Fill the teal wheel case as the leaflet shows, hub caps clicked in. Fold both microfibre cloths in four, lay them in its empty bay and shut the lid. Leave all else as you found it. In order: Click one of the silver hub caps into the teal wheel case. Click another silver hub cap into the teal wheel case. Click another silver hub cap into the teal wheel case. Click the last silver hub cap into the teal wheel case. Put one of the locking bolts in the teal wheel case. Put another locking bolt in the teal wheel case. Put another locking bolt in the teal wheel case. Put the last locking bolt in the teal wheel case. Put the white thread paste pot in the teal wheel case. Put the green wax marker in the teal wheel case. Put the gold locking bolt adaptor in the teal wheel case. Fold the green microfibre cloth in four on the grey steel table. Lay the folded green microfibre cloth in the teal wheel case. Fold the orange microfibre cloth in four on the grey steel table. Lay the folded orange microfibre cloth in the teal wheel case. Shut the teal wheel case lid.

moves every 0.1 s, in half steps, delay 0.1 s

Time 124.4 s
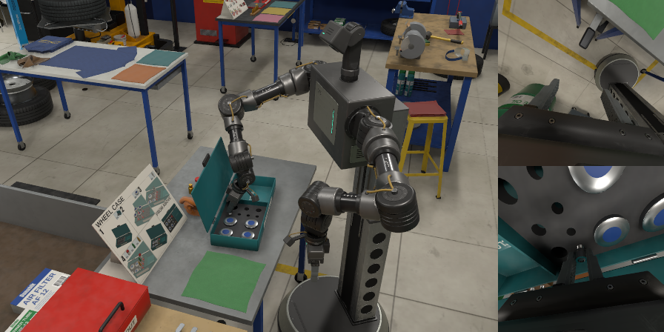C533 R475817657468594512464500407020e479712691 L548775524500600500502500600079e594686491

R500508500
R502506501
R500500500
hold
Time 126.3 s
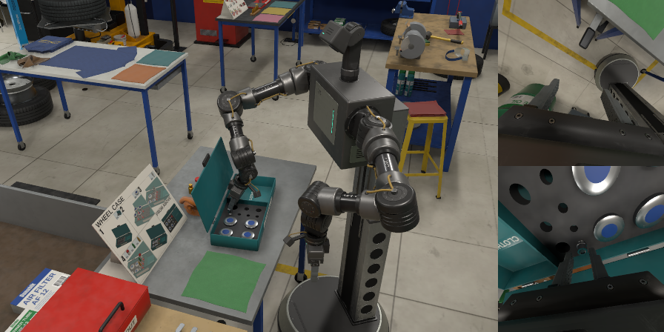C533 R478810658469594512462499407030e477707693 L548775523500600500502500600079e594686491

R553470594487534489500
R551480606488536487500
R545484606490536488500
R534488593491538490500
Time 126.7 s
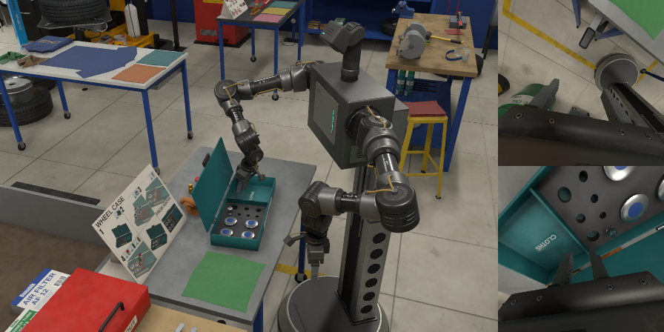C533 R488802676478597510443495418030e474703711 L548775524500600500502500600079e594686491

R524492579493540495500
R518494573495540496500
R516496574495540496500e517490589
R512496577493540495500e525484596
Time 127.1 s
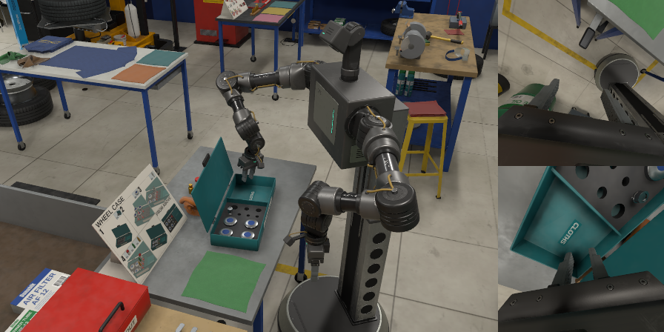C533 R494800693485598509422494438030e476702732 L548775524500600500502500600079e594686491

R511496581493540495500e535488602
R510498583495540496500e541490604
R512498583495540496500
R512496579495538496500
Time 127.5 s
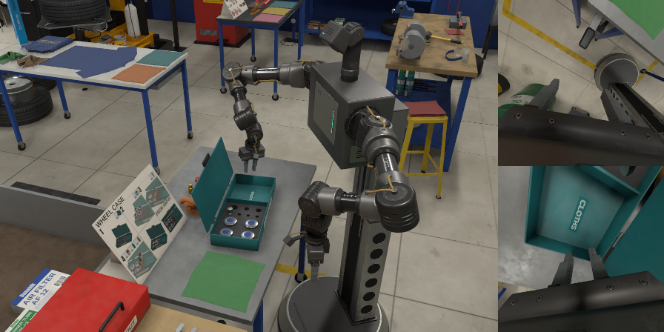C533 R497800710490599508407494463030e483699752 L548775524500600500502500600079e594686491

R512496579493540495500
R512498579492540497500
R509498580494540498500
R504498576495538496500
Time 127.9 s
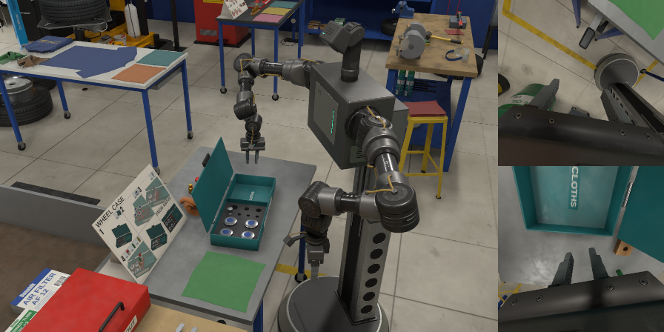C533 R499799726495600506400495491030e497697774 L548775524500600500502500600079e594686491

R499498572493538495500
R492500567493540495500
R487500559494538498500
R489500536496524499500
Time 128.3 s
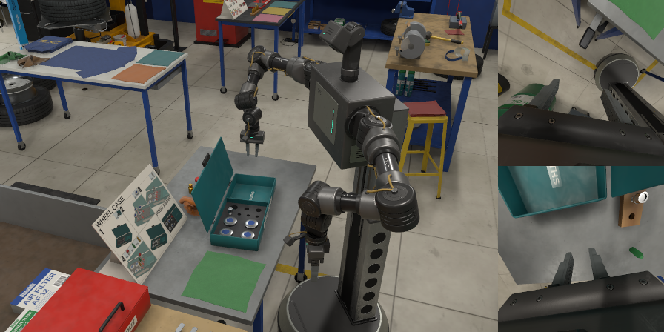C533 R499799742499600502402499519030e512694789 L548775524500600500502500600079e594686491

hold
hold
hold
hold
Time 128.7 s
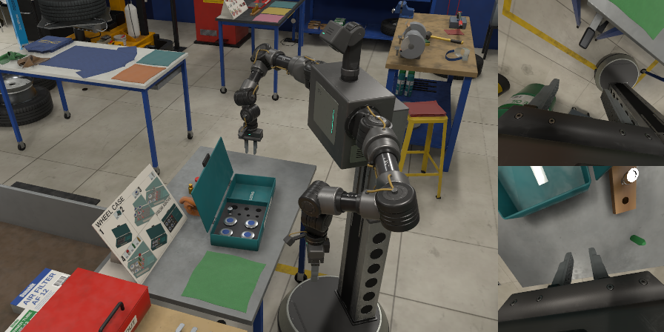C533 R498799746500600500405500530030e517693792 L548775524500600500502500600079e594686491

R491500518501516498500
R481502534501532496500
R475504540503540492500e498494499
R471504534503540491500e483490489
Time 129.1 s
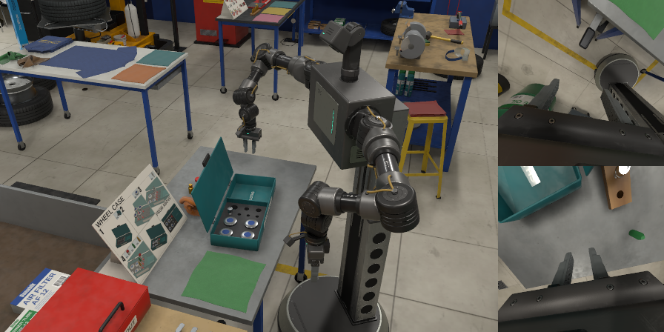C533 R496799749501600501408501540030e518693792 L548775524500600500502500600079e594686491

R466502528505540491500e478494485
R461502524505540491500
R458504523504538489500
R454504522504538489500
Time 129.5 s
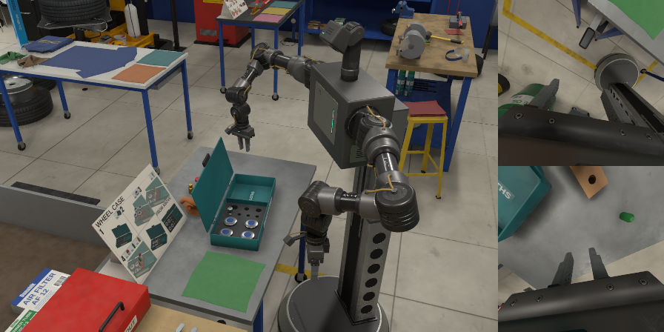C533 R489800756508600502424505565030e514692790 L548775524500600500502500600079e594685491

R453504519503538491500
R449506518505538491500
R450506516505538491500
R448504513505538491500
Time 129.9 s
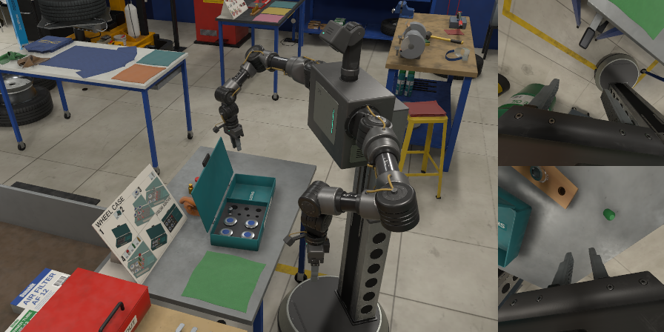C533 R481800759516599501442508581030e507693784 L548775524500600500502500600079e594685491

R449504511503538491500
R452506510503538491500
R457506506505538491500
R460508498506540489500
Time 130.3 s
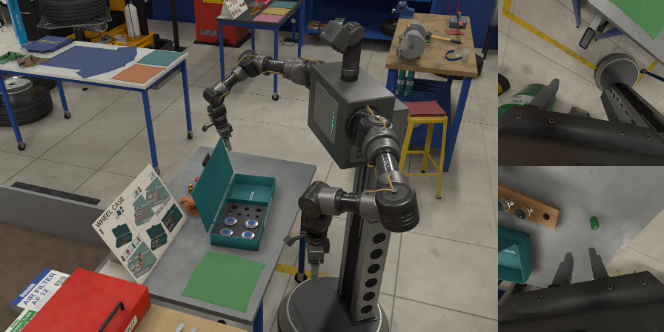C533 R469802762524597498471509595030e499696776 L548775524500600500502500600079e594685491

R456512482506538489500
R449518458508536490500
R459524426508534490500
R475526399510530491500
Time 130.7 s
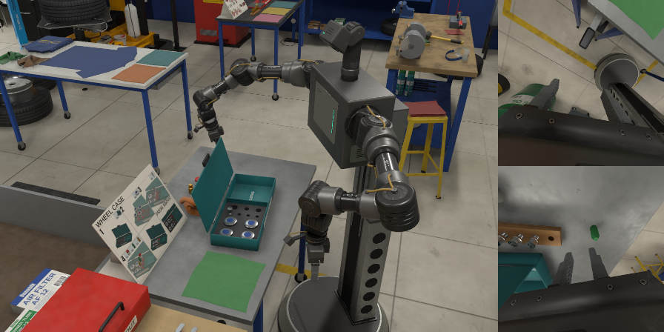C533 R460804759530595495499506600030e489702762 L548774524500600500502500600079e594685491

R490524394508522495500
R499520404505514498500
R502514424502510501500
R502510448502506501500
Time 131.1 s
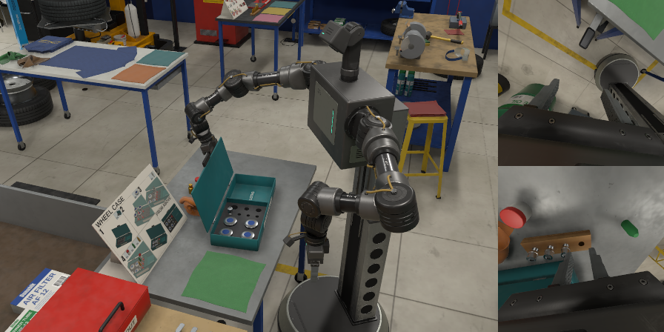C533 R456809738534594494516500599030e483709748 L548775523500600500502500600079e594685491

R501506473
hold
hold
hold
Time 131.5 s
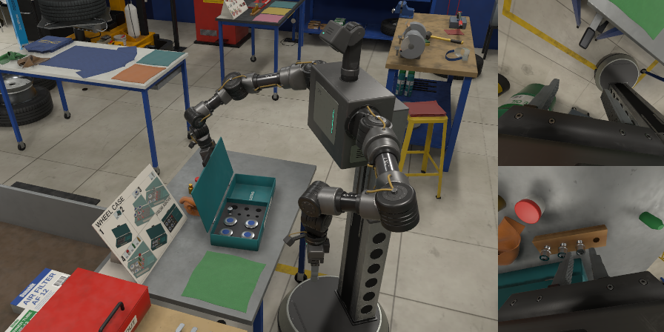C533 R456811731533594494519499598030e482710745 L548775524500600500502500600079e594685491

hold
hold
R505508498500502500500
R510518495
R515530495
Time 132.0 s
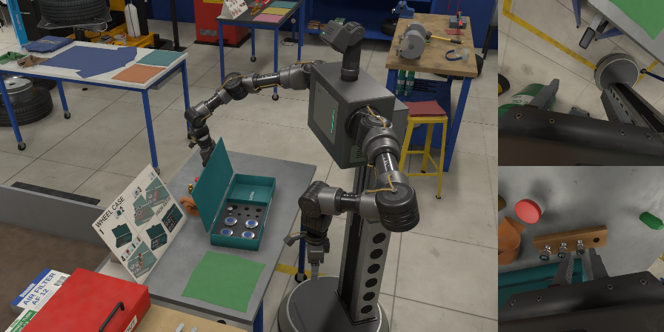C533 R457811731533594494519500598030e483710746 L548775524500600500502500600079e594685491

R516534497498500499500
R513530498
R507520498
R505510498
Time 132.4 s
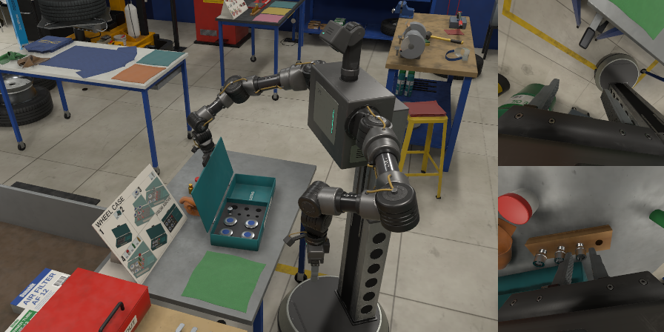C533 R460817730534594493519500598030e484714745 L548775524500600500502500600079e594685491

hold
R500500500
hold
hold
R500500500500500500470
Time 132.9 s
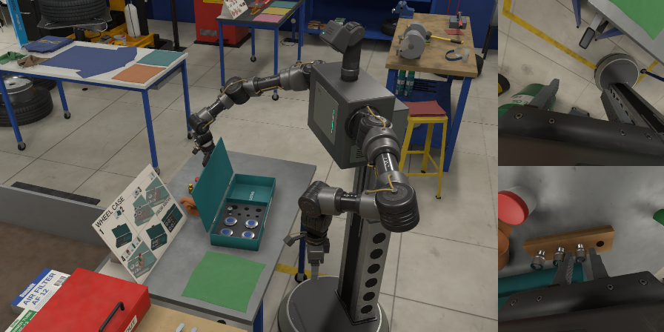C533 R460819730534594493519500598030e484715745 L548775524500600500502500600079e594685491

hold
hold
hold
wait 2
R500494500
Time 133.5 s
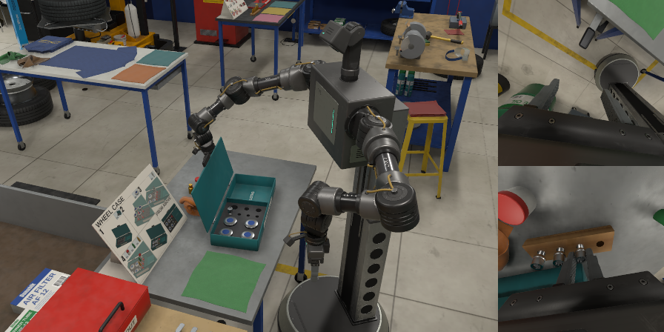C533 R460819730534594493519500598020e484715745 L548775524500600500502500600079e594685491

R500486500
R500478500
R500474500
R499478502
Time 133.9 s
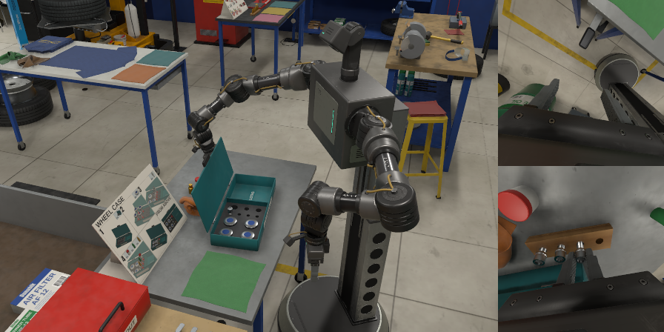C533 R460816730533594493519500598020e484713747 L548775524500600500502500600079e594685491

R500486500
R500492500
hold
hold
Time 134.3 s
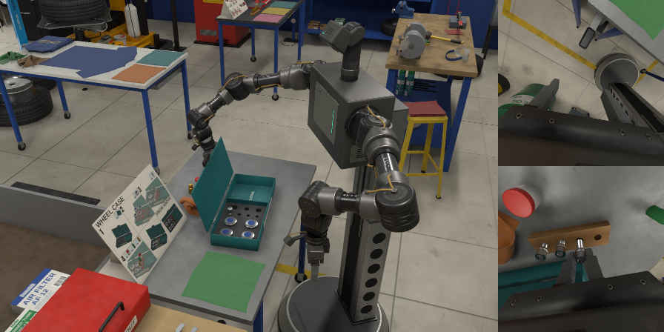C533 R460813730534594493519500598020e484711748 L548775524500600500502500600079e594685491

hold
R491480512500498500500
R482462527
R475450557500496500500
R480450584498490499500
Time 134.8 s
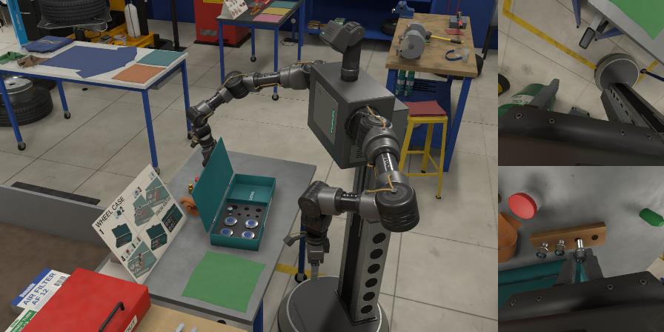C533 R458809733534594493518500598020e484709749 L548775524500600500502500600079e594685491

R492456604495480502500
R509464610493470508500e528454570
R530470600491464514500
R545476580491464514500
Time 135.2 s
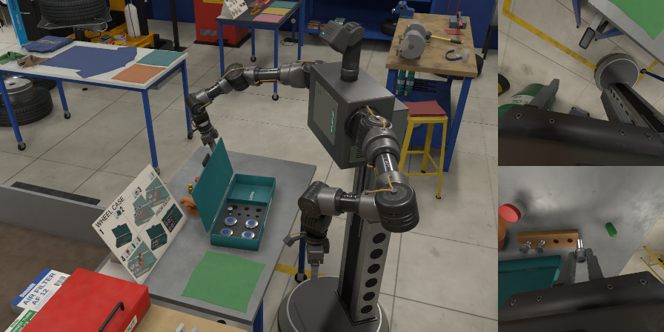C533 R456800752532595495505504600020e486701757 L548775524500600500502500600079e594685491

R548484549491464512500
R541490521494462511500
R542494502497462509500
R543496494497462509500
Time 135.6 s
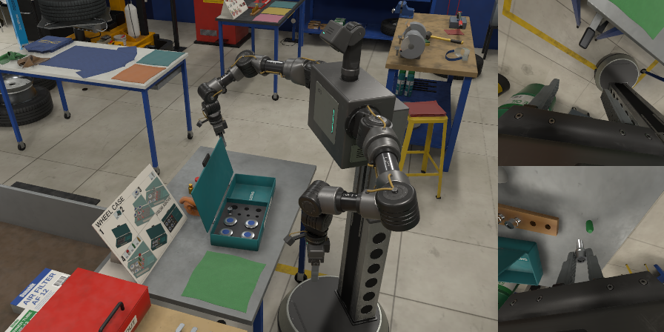C533 R465797764524597497478509597020e497694775 L548774524500600500502500600079e594685491

R550496491497462509500
R554498486495462509500
R557498483495460509500
R556498482497460509500
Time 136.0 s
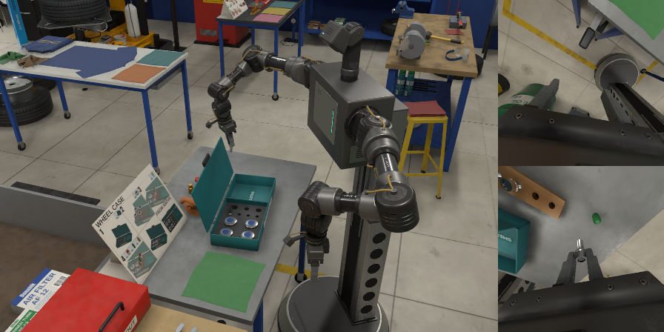C533 R475796762518598501451508587020e506691784 L548775524500600500502500600079e594685491

R552498481497462509500
R551498478495462509500
R549498475495462509500
R546500474497462509500
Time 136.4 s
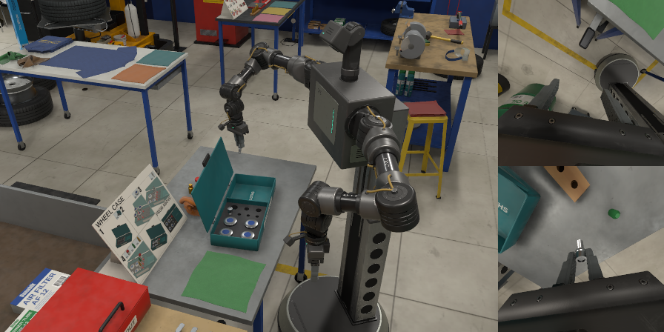C533 R486796758510599502428506569020e514691790 L548775524500600500502500600079e594685491

R538500471497462509500
R533500467497462509500
R531500462497462508500
R527500461498464506500e491500495
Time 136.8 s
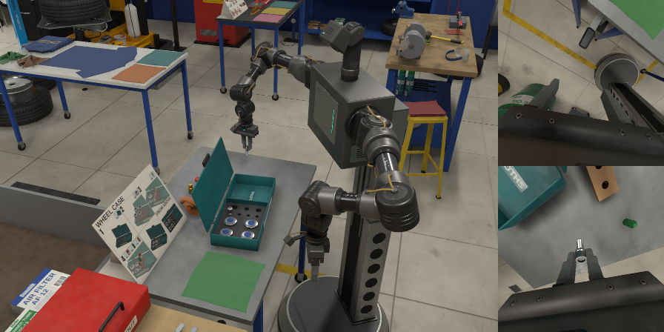C533 R494796752503600502412502547020e519691793 L548775524500600500502500600079e594685491

R516498474499476504500
R506498489
hold
hold
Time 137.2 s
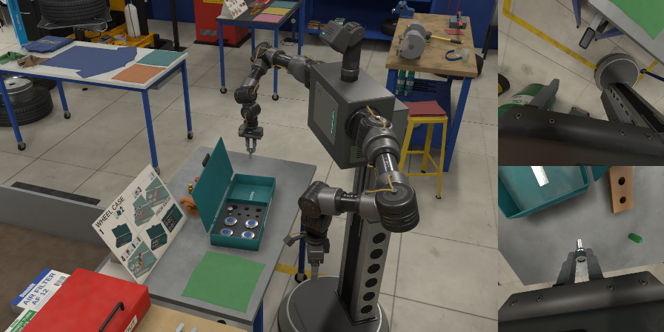C533 R498796746499600501405499531020e518691792 L548775524500600500502500600079e594685491

hold
R504500476504484501500
R509502452508468503500
R509502435509460503500
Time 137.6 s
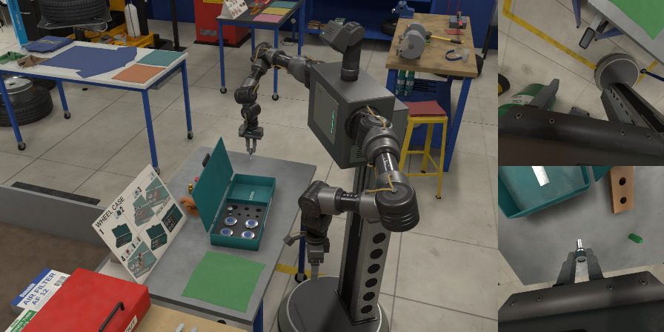C533 R499796745499600502404499527020e516692791 L548774524500600500502500600079e594685491

R503502429507460505500
R495500426507462505500
R491502424508462503500e416512410
R490502422508462503500e417510400
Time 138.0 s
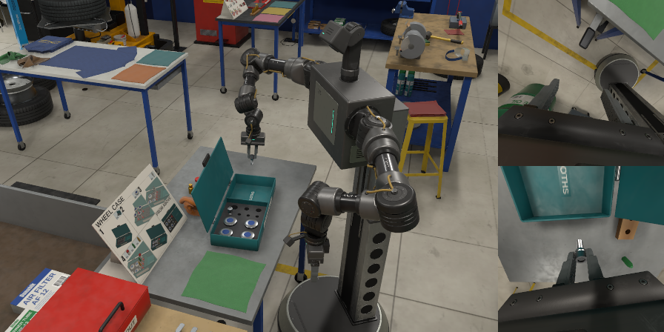C533 R499796731495600507400495499020e501695778 L548775524500600500502500600079e594685491

R488502421508460503500e426510394
R488502421507460505500e436512394
R486502421507462505500e444510390
R488502421508462503500
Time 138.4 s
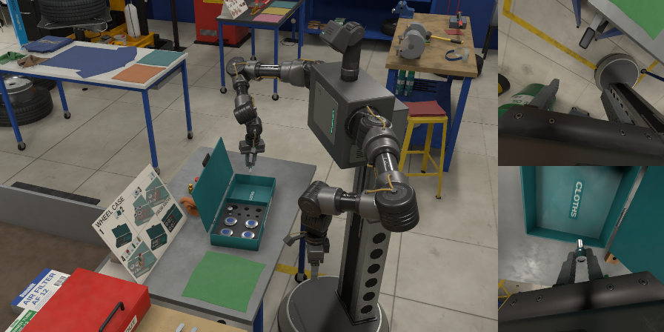C533 R496797714490599510405493470020e485697757 L548775524500600500502500600079e594685491

R486502421508460503500
R489502419507460505500
R487502419507460505500
R486504421507462505500e483500396
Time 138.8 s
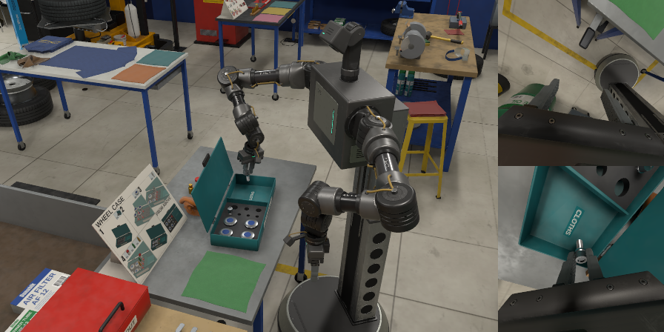C533 R494798698484598511417493444020e476699734 L548775524500600500502500600079e594686491

R486504421507462505500e487486391
R484506415509462505500e492486387
R480508408509462505500e502496390
R477514400511462506500e511506389
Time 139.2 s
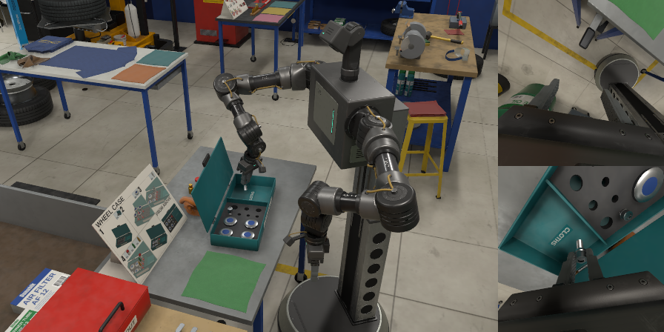C533 R491799681478597512436495423020e474698711 L548775524500600500502500600079e594685491

R476518397512464509500
R478524409510468508500
R483532430508474507500
R489540460505484504500
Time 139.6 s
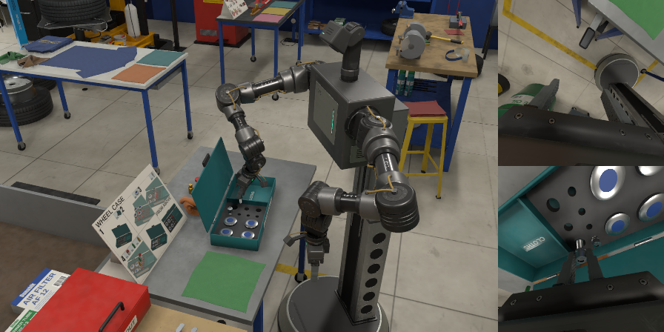C533 R486803660470595513458499409020e477701689 L548775523500600500502500600079e594686491

R496542488
R499528502
hold
hold
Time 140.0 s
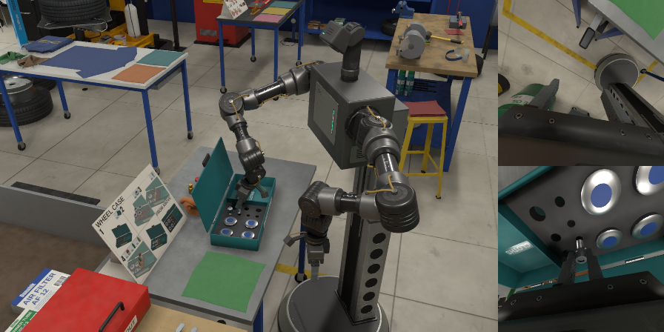C533 R484810655468594513464501407020e480707684 L548775524500600500502500600079e594686491

hold
hold
hold
hold
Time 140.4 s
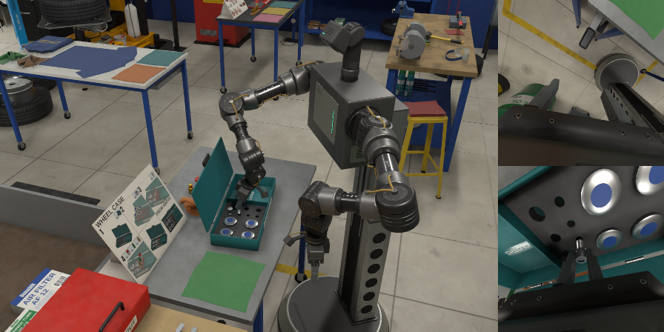C533 R484810655468594513464501407020e479707684 L548775524500600500502500600079e594686491

R499502502
R500504500
R501506498
R501508498
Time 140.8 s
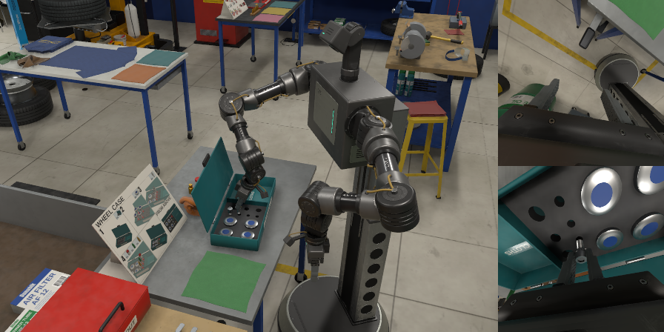C533 R484811655468594513464501407020e480707684 L548775524500600500502500600079e594686491

R502508501
R502508501
R500508500
R500508500
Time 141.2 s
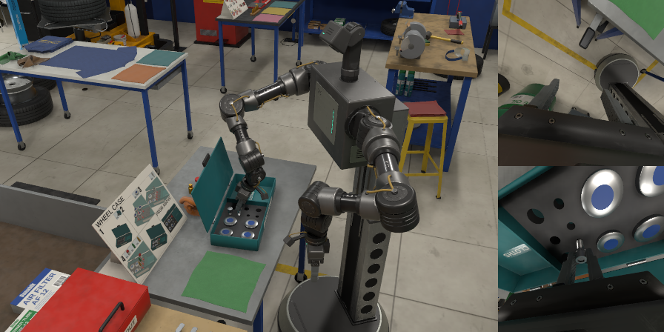C533 R484813655468594513464501407020e480708684 L548775524500600500502500600079e594686491

R500508500
R500508500
R499508502
R501508503
